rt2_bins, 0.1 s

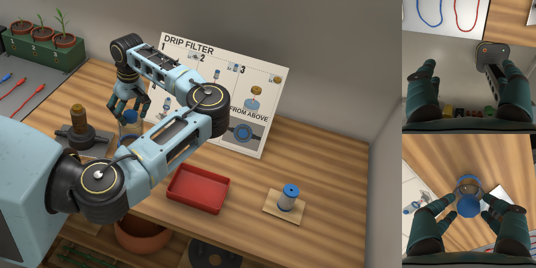R 485 -124 138, 0 -1 -100, -80 60 0, 46, tips 19 -31 131, 19 31 131, -19 31 131, -19 -32 131. L 287 330 234, 0 0 -100, 0 -100 0, 112, tips 19 66 131, 19 -66 131, -19 -66 131, -19 66 131. Base. Camera -304 -441 896, 71 9 -69, 23 -97 11

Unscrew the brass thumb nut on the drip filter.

0 128 128 132 128 128 128 149 128 128 128 128 128 128 128 128 128 128 128 128 128 128 128 128 128 128 0 128 128 128 128 128 128 128 128 128 128 128 128 128 128 128
